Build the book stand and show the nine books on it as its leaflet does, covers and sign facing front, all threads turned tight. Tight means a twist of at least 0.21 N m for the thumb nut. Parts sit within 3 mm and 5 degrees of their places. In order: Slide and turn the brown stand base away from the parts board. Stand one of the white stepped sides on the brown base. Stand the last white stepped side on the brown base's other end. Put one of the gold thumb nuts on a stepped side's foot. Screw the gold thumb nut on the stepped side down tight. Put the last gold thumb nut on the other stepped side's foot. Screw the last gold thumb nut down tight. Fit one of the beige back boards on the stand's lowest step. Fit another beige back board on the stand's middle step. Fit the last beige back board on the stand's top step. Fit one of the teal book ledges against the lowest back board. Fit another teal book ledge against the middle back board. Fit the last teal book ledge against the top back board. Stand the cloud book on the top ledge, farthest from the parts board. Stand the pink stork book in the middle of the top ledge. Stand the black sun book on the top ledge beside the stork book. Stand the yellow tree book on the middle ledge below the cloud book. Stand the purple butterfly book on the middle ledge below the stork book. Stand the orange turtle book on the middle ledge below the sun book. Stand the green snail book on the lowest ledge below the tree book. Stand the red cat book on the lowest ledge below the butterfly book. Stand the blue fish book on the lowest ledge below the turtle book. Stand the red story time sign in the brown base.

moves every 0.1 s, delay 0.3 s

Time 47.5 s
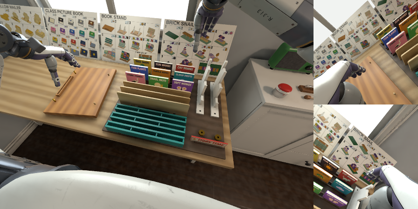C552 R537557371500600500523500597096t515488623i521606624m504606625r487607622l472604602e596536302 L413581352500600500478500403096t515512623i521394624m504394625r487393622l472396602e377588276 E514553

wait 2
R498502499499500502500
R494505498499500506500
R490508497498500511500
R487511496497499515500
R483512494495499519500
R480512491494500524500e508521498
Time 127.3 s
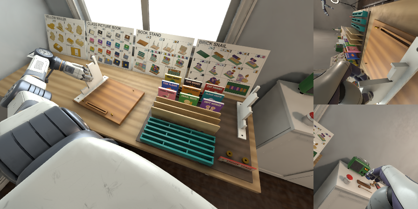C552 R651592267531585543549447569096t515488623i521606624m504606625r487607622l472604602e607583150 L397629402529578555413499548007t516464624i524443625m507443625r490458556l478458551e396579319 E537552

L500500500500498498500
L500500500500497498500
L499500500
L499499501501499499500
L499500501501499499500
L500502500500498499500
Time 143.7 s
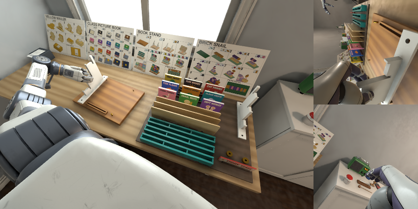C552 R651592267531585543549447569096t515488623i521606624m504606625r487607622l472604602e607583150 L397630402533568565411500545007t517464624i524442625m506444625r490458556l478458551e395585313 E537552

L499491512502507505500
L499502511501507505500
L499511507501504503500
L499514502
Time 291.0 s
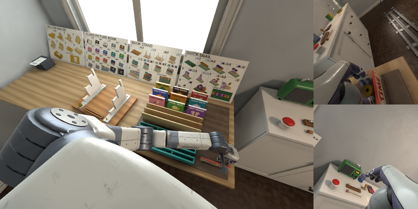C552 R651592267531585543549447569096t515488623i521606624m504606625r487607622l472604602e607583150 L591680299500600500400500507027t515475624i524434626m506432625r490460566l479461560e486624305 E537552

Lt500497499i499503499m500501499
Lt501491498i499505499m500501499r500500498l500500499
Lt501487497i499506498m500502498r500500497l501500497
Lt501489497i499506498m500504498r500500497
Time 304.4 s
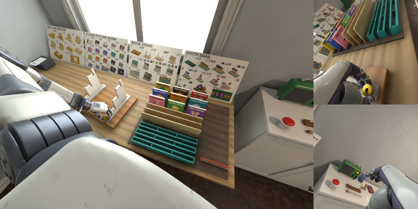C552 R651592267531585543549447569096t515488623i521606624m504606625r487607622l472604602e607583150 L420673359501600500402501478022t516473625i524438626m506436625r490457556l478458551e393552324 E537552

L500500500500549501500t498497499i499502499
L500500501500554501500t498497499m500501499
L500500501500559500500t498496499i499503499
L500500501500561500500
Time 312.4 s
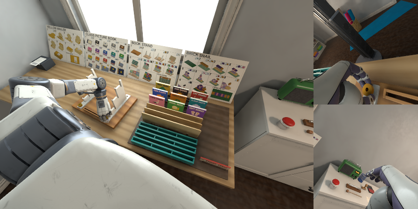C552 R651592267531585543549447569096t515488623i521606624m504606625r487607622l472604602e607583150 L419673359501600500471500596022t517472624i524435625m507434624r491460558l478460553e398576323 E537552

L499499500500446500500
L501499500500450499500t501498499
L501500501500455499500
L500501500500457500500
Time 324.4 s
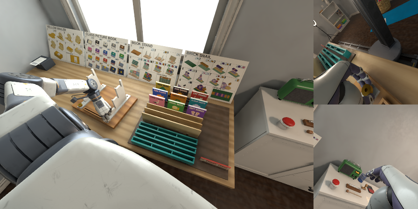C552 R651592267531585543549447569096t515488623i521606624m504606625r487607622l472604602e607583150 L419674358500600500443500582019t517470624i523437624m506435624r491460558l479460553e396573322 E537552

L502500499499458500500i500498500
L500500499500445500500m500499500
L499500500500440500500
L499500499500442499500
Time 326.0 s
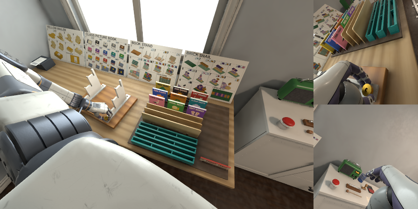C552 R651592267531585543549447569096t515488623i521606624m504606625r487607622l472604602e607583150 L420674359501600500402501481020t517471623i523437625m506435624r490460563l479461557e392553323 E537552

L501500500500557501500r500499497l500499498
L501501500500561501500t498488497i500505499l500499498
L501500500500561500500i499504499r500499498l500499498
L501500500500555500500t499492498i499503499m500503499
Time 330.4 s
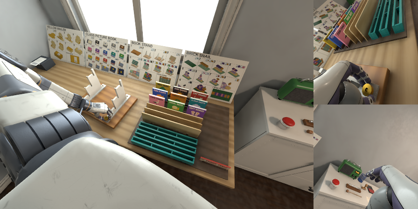C552 R651592267531585543549447569096t515488623i521606624m504606625r487607622l472604602e607583150 L419674359500600500404500471022t515471624i524434625m506434625r490460564l479461559e393552323 E537552

L500500500501554501500t499485496r500500497
L501500501500559501500t499485496i499506499m500507498r500500497l500500497
L501500500500562501500r500500497
L501500500500562501500i500505498l500499498
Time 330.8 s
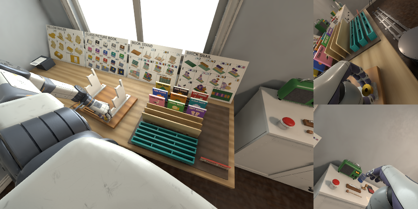C552 R651592267531585543549447569096t515488623i521606624m504606625r487607622l472604602e608583150 L420674358501600500403501525020t517471624i523436625m506435625r490460564l479461558e392561321 E537552

L501500500500553500500t499490498i500503499m500504499
Lt500497500i499500500m500501500r500500501l500500501
L502500500499500500500t500501500i499498501m500498500
L502500499500470501500t499502499i500497500m500496499
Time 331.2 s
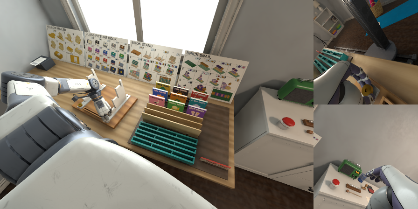C552 R651592267531585543549447569096t515488623i521606624m504606625r487607622l472604602e607583150 L419674358501600501452500588019t518471624i523437625m506436625r490460560l479461555e397573323 E537552

L501501499500450500500m500497500r500500501
L499500500499442500500
L499500501499440500500i500499500
L500499500500443500500t501499500
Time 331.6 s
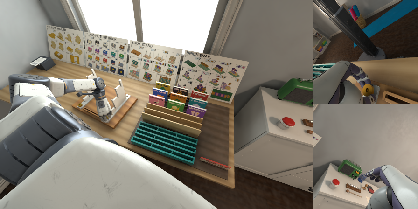C552 R651592267531585543549447569096t515488623i521606624m504606625r487607622l472604602e607583150 L420674358501600500459500591024t518474625i523435625m507434624r490460561l479461555e398574324 E537552

L501499500500447499500
L500499500500452499500
L499500500500457500500
L499501500500461501500
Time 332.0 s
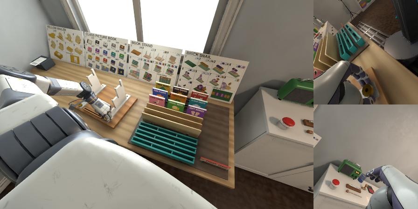C552 R651592267531585543549447569096t515488623i521606624m504606625r487607622l472604602e607583150 L420674358500600499407501536027t517475624i523434625m507432625r490460562l479461556e393564321 E537552

L499501500500472501500
L499500499500486500500
Lt500499500i500499500r500500501l500500501
Lt498500500r500500502l500500502
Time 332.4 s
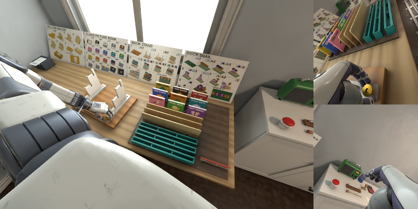C552 R651592267531585543549447569096t515488623i521606624m504606625r487607622l472604602e607583150 L420674359501600500403501475027t517475624i523433625m507432625r490460562l479461556e392553323 E537552

Lt498501500i500499500m500499500
L500500500500502500500t498500500r500500504l501500503
L500500501500506500500t499495500i500502500m500502500r500500502l501500502
L500500501501513500500t499496500i500504500m500504500r500500502
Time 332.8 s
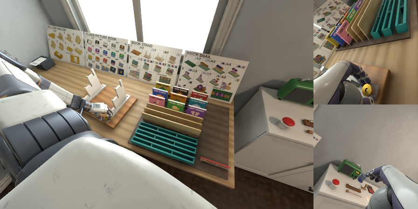C552 R651592267531585543549447569096t515488623i521606624m504606625r487607622l472604602e607583150 L420674358501600500407501463026t517474624i523433625m507432625r490460563l478461557e393551323 E537552

L501500501501525500500t500496499i500501500m500502500r499500500
L501500501501536500500t500491497i500503499m500503498r500500498l500500498
L501500501500543500500t500485496i499505499m499504498r500500497
L501500500500549500500t500486496r500500497l501500497
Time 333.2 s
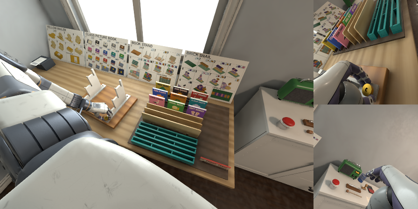C552 R651592267531585543549447569096t515488623i521606624m504606625r487607622l472604602e607583150 L419674359501600500403501475023t516473624i523435625m507434625r490460566l479461559e392552323 E537552

L501500500500554501500t500486496i499506498m500505498r500500497
L501500500500558501500i500507498m500505499r500500497l501500498
L501500500500560501500t499486496r500500497l500500498
L501500500500561501500r500500497l500500498
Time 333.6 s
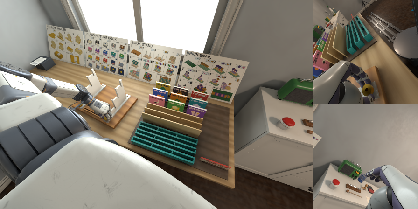C552 R651592267531585543549447569096t515488623i521606624m504606625r487607622l472604602e608583150 L420674359501600501407501535021t517471624i523435625m506436624r490460563l479461557e392562321 E537552

L501499500500553501500t499491498i499504499m500503499r500500499
L501499500t500498500i499500500m500501500r500500501l500500501
L501500500499499500500t500501500i500498500m500498500
L500500499499470500500t500502500i500498500
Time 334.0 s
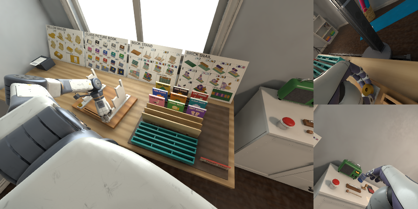C552 R651592267531585543549447569096t515488623i521606624m504606625r487607622l472604602e607583150 L419674359501600501461500592020t517471624i524436625m506436624r490460559l479460554e397574323 E537552

L500500499500450500500
L500500500500441500500
L500500500500440499500
L500499500500443499500
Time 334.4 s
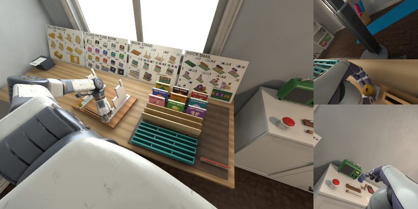C552 R651592267531585543549447569096t515488623i521606624m504606625r487607622l472604602e607583150 L420674359500600500452500587025t517474624i524434625m506434624r490460561l479460555e398576323 E537552

L501499501500448499500
L501500501500452500500
L500500500500457500500t500498499
L499500499500460500500t498499500i500501500m501501501r500499505l500501504
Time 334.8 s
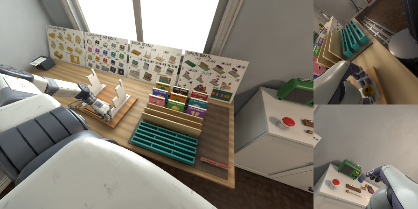C552 R651592267531585543549447569096t515488623i521606624m504606625r487607622l472604602e607583150 L420674359501600500404501527026t517474624i524433625m506434624r490460561l479460555e392564320 E537552

L498500499500475500500t499497499i500501500m501500500
L499501499500495500500t500492499i500503500m500502500r499499502l500500502
L500500500500516500500t501486497i499505499m500505498r499500497l501499498
L501500500500531500500t501485496i499506498m500506498r500500497
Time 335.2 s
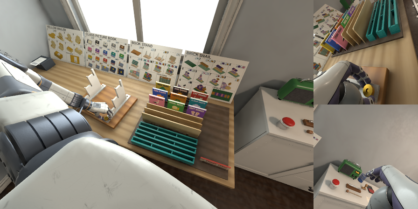C552 R651592267531585543549447569096t515488623i521606624m504606625r487607622l472604602e607583150 L420674359501600500405501469025t515474624i524434625m506434625r491460563l479461557e393552323 E537552

L501500500500540500500i499507498m500506498r500500497l501499497
L501500500500545500500t500486496r500500497e500528495
L501500500500550500500l500500498
L501500500500555500500r500499497l500500498
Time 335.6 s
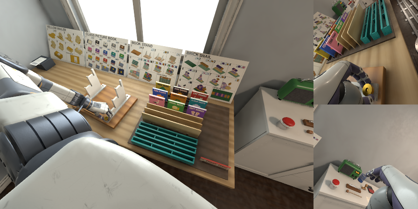C552 R651592267531585543549447569096t515488623i521606624m504606625r487607622l472604602e608583150 L420674359501600500400501494020t516471624i523435625m506436624r490460562l479460556e392554322 E537552

L500500499500559501500l500500498
L500500499500561501500
L500500500500561501500r500499498l500500499
L500500500500545500500t500493498i500503499m500502499r500500499
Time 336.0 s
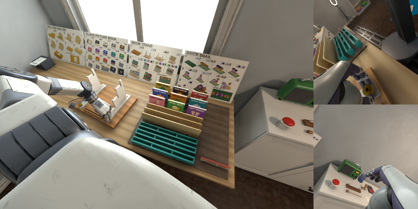C552 R651592267531585543549447569096t515488623i521606624m504606625r487607622l472604602e608582150 L420674359501600500419501559020t516471624i523436625m506436625r490459559l479460553e393567321 E537552

L500500500500518500500t500501500i500499500m500499500r500500501l500500501
L500500499500486500500t500503500i500498500m500498500
L500501499499460500500t500502500r500500501
L500500500499445500500
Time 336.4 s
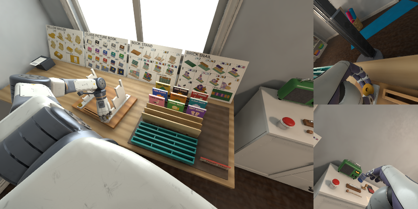C552 R651592267531585543549447569096t515488623i521606624m504606625r487607622l472604602e607582150 L419674359501600500476500597021t516471624i524435625m506436625r490459557l478460552e398575324 E537552

L500500500499440500500
L500499500500441500500
L500499500500445500500m500499500r500501501l500500501
L500499501500449499500
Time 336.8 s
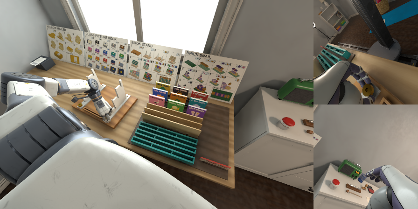C552 R651592267531585543549447569096t515488623i521606624m504606625r487607622l472604602e607583150 L420674359501600500429501570026t516474624i524433625m506434625r490459559l478460553e396572322 E537552

L500500500500454499500m500499500r500500501
L500500500500458500500
L499500500500464501500t499500500m500500501r500500507l501501505
L499501499500482501500t499496500i500501500m500501500r500500506
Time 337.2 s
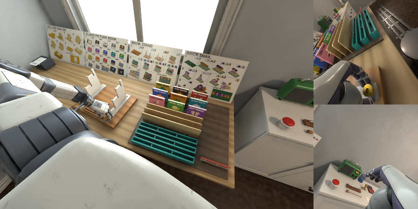C552 R651592267531585543549447569096t515488623i521606624m504606625r487607622l472604602e607583150 L420674359501600500400501504027t516475624i524433625m506433625r490460559l478460554e392559321 E537552

L500501499500503500500t500490498i499504499m500504499r500500502l501500501
L501500500501523499500t501485496i499507498m500507497r500500497l501500497
L501500501501535499500t501486496
L501500501501542500500r500500497l500500498
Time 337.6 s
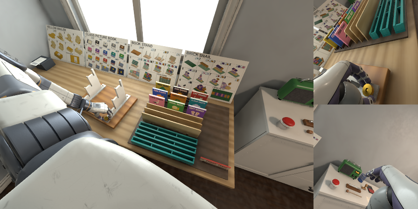C552 R651592267531585543549447569096t515488623i521606624m504606625r487607622l472604602e607583150 L419674359500600500405500468024t515473624i524434625m506433625r490460565l479461559e393551323 E537552

L501499500500547501500r500500497l500500498
L500499500500551501500l500499498
L500500500500556501500t499487496r500500497l500499498
L500500500500559500500l500499498
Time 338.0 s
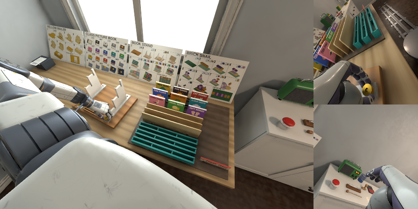C552 R651592267531585543549447569096t515488623i521606624m504606625r487607622l472604602e608583150 L420674359501600501401501515020t517471624i523436624m506435624r491460561l479461555e392558321 E537552

L501500500500561501500
L501499500500557501500t499490498i500504500m500504499r500499499
L501499500499535501500t500497500i500501500m500501500r500499500
L500500500499506500500t500501500i500499500m500499500r500500501l500500501
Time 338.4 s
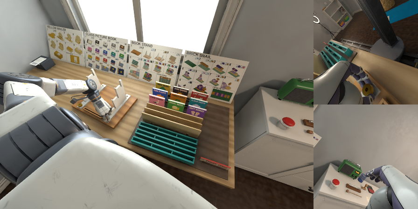C552 R651592267531585543549447569096t515488623i521606624m504606625r487607622l472604602e607582150 L419674359501600501439500579020t517470623i523436624m506435624r491460558l479460552e395572321 E537552

L500500499500475500500
L500500499500453500500
L500500500499442500500
L500500500499440500500
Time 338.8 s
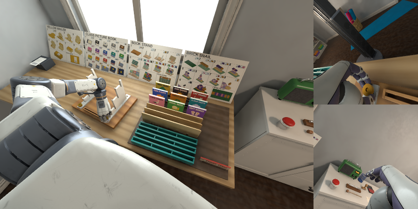C552 R651592267531585543549447569096t515488623i521606624m504606625r487607622l472604602e607582150 L419674359501600500470500595023t517472624i524435625m506434624r491459558l479460553e399577324 E537552

L500499500500443500500
L500499500500446500500
L501499500500452499500t501498499
L500500500500455499500t501497499i500501500
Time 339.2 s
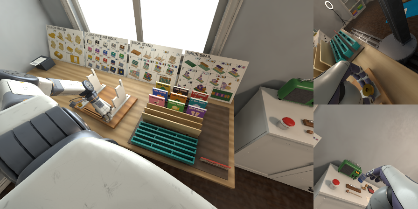C552 R651592267531585543549447569096t515488623i521606624m504606625r487607622l472604602e607583150 L420674359500600499412501547024t516473624i524435625m506434624r491459559l478460553e394569320 E537552

L500501500500458500500t500498500i500498501m500499501r500500502l500501502
L499501499500472501500r499500507l500501507
L499500498500492501500t500494499i500501500m500502500r499500505l501501505
L500500500501514500500t500488497i499505498m500505498r500499500l501499500
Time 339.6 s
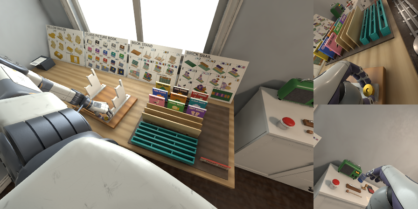C552 R651592267531585543549447569096t515488623i521606624m504606625r487607622l472604602e607583150 L420674359501600500401501483024t516474624i524435625m506434624r491459559l478460553e392555322 E537552

L501500501501530499500t501487496i499506498m500506497r500500497l501499497
L501500501500539499500t500488497m500505498r500500497
L501499500500545500500r500500497l500500498e500529496
L501500500500551501500l500500498
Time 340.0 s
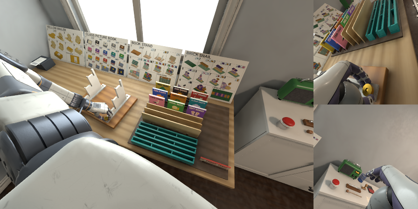C552 R651592267531585543549447569096t515488623i521606624m504606625r487607622l472604602e607583150 L419674359501600500402501480021t516471623i523435624m506435624r490459563l479460557e393552323 E537552

L501500500500557501500t499487496i500505499m500506498r500499497l500500498
L501500500500561501500l500499498
L500500500500561500500t498487496r500499497l500499498
L501500500500561500500
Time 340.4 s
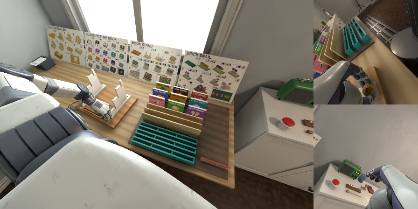C552 R651592267531585543549447569096t515488623i521606624m504606625r487607622l472604602e608583150 L420675359501600500409501541020t517471624i523436624m506435624r490459559l479460554e392563321 E537552

L501500500500545501500t499494499i500502500m500503500r500500499
L501500500500518501500t500501500i500499500m500499500r500500502l500501501
L501500499500486500500t500502500i500498500m500499500
L500500499500460500500r500500501
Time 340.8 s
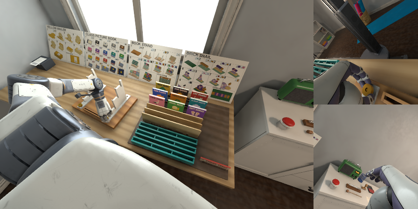C552 R651593267531585543549447569096t515488623i521606624m504606625r487607622l472604602e607583150 L419675359501600500468500595020t517470623i524436624m506435624r490458557l478459552e398575324 E537552

L500500500499445500500
L499500500499440500500
L500500500500442499500
L500499500500445499500t501498500
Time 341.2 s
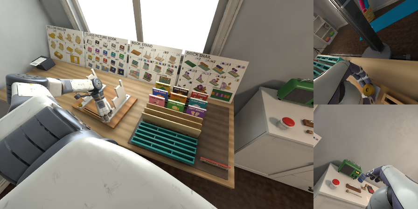C552 R651593267531585543549447569096t515488623i521606624m504606625r487607622l472604602e607583150 L420675359500600500445500583025t517474624i524434625m507434625r490458558l478460553e397574323 E537552

L500499500500449499500
L500500500500454500500
L500500499500458500500
L500500499500464500500t501497499
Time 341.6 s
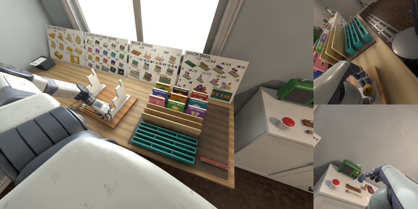C552 R651593267531585543549447569096t515488623i521606624m504606625r487607622l472604602e607583150 L420674359501600500402501520025t517474624i524434625m507434625r490458558l478460553e392563321 E537552

L499500499500477500500t501497499
Lt501497499
hold
hold
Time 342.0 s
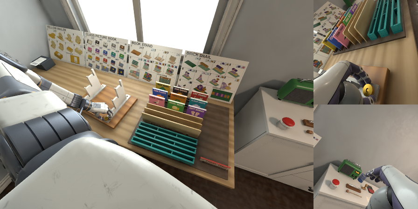C552 R651593267531585543549447569096t515488623i521606624m504606625r487607622l472604602e607583150 L420674359501600500406501466024t517473624i524434625m507434625r490458558l478460553e392553323 E537552

L500501499500505500500t498502501i500500501r500501508l501501507
L501501499500511500500t498497500i499501500m500502500r500501507l501501506
L501501499500524500500t499490498i499504499m500505499r500500502l500500502
L501500500500534500500t500488497i499505498m499506498r500500497l500500497
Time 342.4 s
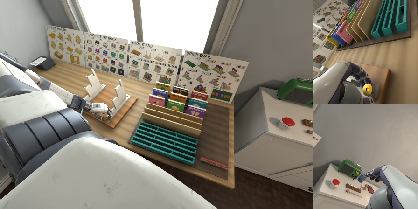C552 R651593267531585543549447569096t515488623i521606624m504606625r487607622l472604602e607583150 L419674359501600500407501464024t517472623i524434625m507434625r490459559l478460553e393552323 E537552

L501500500500541500500t500487497i500504499l501500497
L501500500500547500500t500487496m500505498r499500497l501499498
L501500500500553500500r499500497l501499498
L501500500500558501500t499487496i499503499l500499498
